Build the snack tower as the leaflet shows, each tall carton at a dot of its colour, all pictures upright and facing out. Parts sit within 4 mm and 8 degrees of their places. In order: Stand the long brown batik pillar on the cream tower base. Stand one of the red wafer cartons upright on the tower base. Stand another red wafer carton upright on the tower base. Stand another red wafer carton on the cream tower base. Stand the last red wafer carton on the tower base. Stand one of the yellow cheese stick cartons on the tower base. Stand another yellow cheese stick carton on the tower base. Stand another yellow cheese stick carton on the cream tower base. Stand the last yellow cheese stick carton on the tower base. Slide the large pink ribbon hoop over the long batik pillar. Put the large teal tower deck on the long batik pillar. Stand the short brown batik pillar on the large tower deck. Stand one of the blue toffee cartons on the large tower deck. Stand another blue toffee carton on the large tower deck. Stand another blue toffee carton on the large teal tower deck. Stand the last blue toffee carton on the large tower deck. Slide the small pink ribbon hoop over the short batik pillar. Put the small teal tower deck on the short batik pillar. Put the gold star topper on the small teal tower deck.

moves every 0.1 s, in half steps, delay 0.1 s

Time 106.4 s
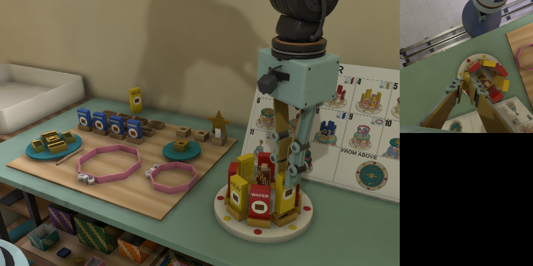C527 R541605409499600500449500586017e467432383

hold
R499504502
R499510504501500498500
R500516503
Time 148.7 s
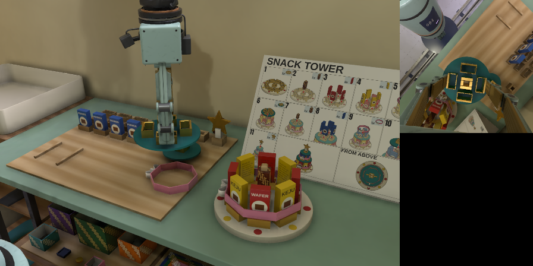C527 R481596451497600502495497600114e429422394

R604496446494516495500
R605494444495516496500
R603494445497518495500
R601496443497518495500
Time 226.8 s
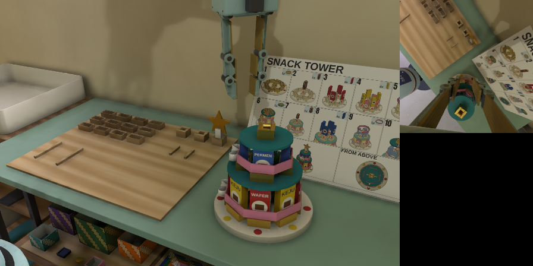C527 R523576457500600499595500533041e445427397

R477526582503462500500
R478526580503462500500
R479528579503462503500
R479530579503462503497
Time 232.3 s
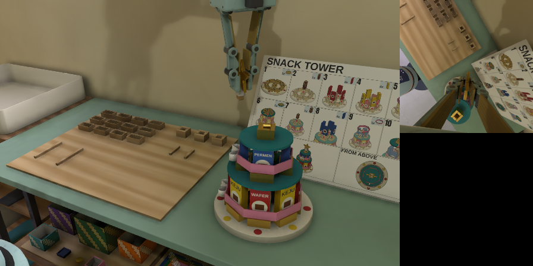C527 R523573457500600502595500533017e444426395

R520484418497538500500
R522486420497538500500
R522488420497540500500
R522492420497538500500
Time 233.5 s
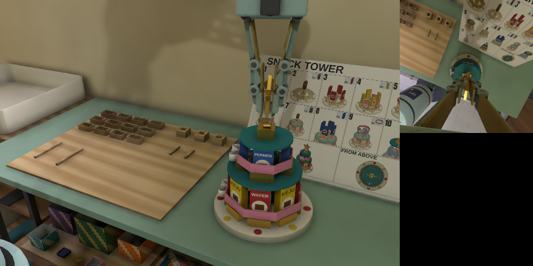C527 R532571423500600500597500477017e443423381

R500504500502502501500
R500508500
R500514500
R498516499
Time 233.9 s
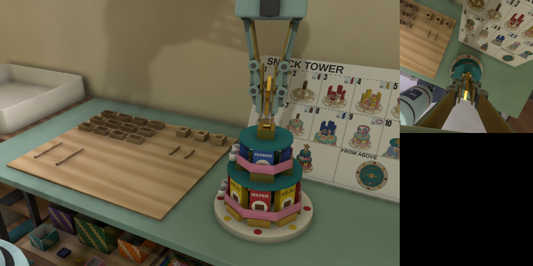C527 R532572423500600501597500476017e443423381

R500518500
R500518500
R500516500
R500512500
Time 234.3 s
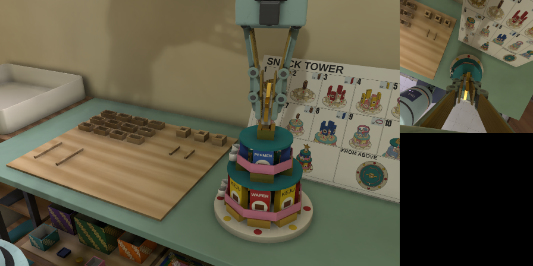C527 R532575423500600501597501476017e445423382

R500506500500500497500
hold
R498502499
hold
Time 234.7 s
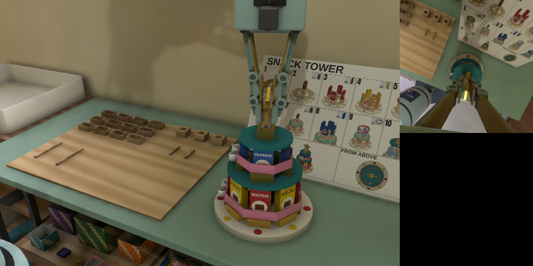C527 R532577423501600500597499476017e445424382

R500502500500500503511
hold
hold
hold
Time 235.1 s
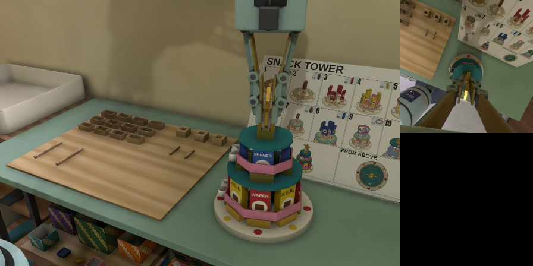C527 R532577423500600500597500476019e446424382

hold
R500492500
R500480500
R500460500
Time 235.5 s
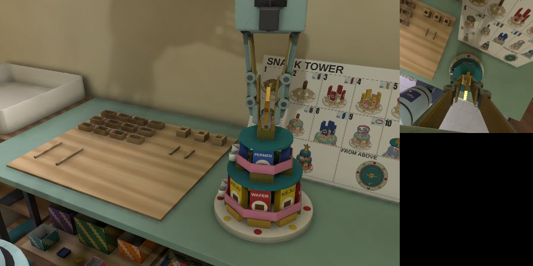C527 R532577423500600500597500476028e445424382

R500440500
R500426500
R500420500500500500512
R500420500
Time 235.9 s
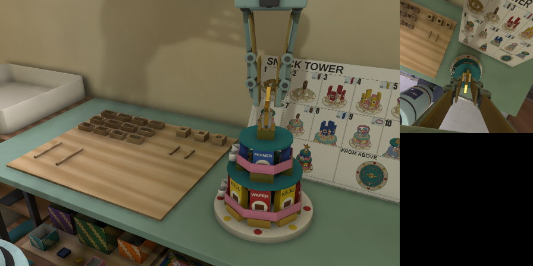C527 R532566423500600501597500476028e440422379

R500420500499500502527
R500426500
R502438501499500502518
R500452500
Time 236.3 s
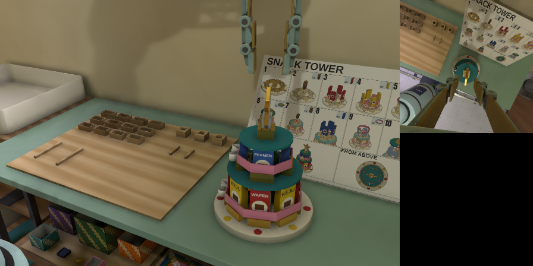C527 R532550423501600501597499476055e433419376

R500470500
R500486500
R500496500
hold
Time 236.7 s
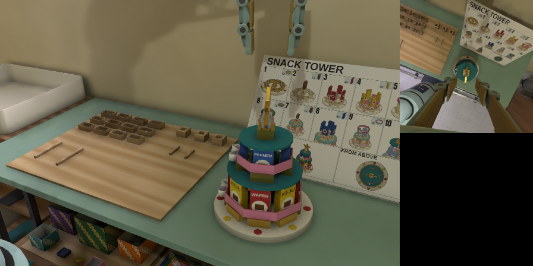C527 R532542423501600500597500476060e431419375

hold
hold
hold
hold
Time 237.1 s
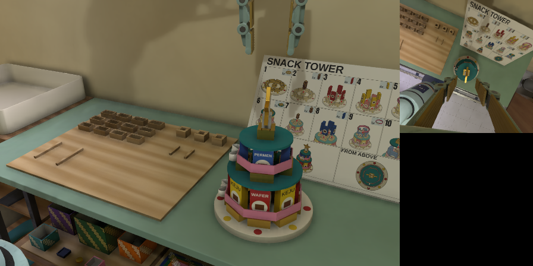C527 R532542423500600500597500476060e431419375

hold
hold
hold
hold
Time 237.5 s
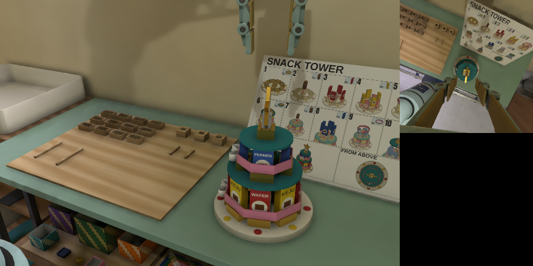C527 R532542423500600500597500476060e431419375

hold
hold
hold
hold
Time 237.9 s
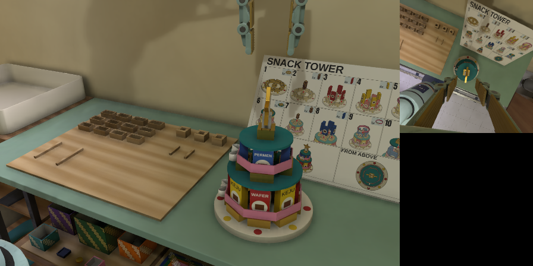C527 R532542423500600500597500476060e431419375

done
